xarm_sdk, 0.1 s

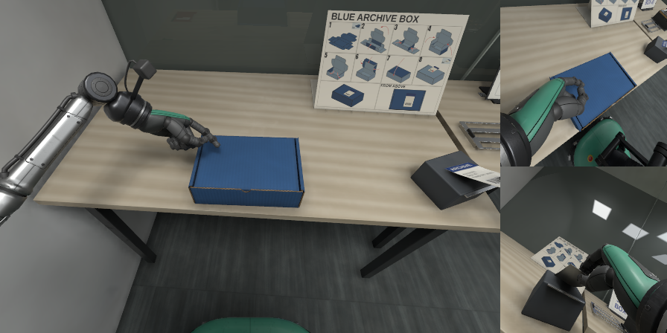R 410 -544 889, 82 26 -51, 48 16 86, 0, tips 15 42 123, 20 53 124, 4 53 125, -12 50 121, -28 51 109. L 475 115 897, -53 -53 -66, -85 36 39, 0, tips 32 -78 94, 29 -110 121, 6 -40 64, -10 -38 59, -22 -37 54. Base. Head 0 45. Camera 131 0 1296, 62 0 -78, 0 -100 0
right.set_servo_cartesian([410.4, -544.4, 888.6, 120.3, 0.5, 108.0])
right.set_gripper_position(0)
right.move_thumb(15.4, 41.5, 123.5)
right.move_index(20.3, 53.2, 124.3)
right.move_middle(4.4, 52.6, 125.4)
right.move_ring(-11.9, 49.9, 121.1)
right.move_little(-28.1, 50.7, 109.1)
left.set_servo_cartesian([475.0, 115.0, 897.3, 149.5, -39.9, -92.4])
left.set_gripper_position(0)
left.move_thumb(32.4, -77.8, 94.3)
left.move_index(28.8, -109.9, 121.2)
left.move_middle(5.6, -40.1, 64.0)
left.move_ring(-9.9, -37.5, 58.9)
left.move_little(-21.9, -37.3, 54.4)
base.move(0.0, 0.0, 0.0)
head.move(0.0, 44.9)

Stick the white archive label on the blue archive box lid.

right.set_servo_cartesian([408.5, -544.5, 923.2, 120.2, 0.4, 108.0])
right.set_gripper_position(4)
right.move_thumb(15.9, 49.9, 120.3)
right.move_index(20.1, 48.8, 122.6)
right.move_middle(4.6, 49.2, 123.8)
right.move_ring(-11.9, 49.7, 121.0)
right.move_little(-28.0, 50.6, 109.1)
left.set_servo_cartesian([475.1, 115.0, 897.1, 149.5, -39.9, -92.4])
left.move_thumb(32.5, -78.0, 94.9)
left.move_index(29.0, -109.5, 121.3)
left.move_middle(5.6, -40.2, 63.9)
left.move_ring(-9.9, -37.3, 58.6)
left.move_little(-21.3, -37.6, 54.9)
head.move(0.2, 44.9)
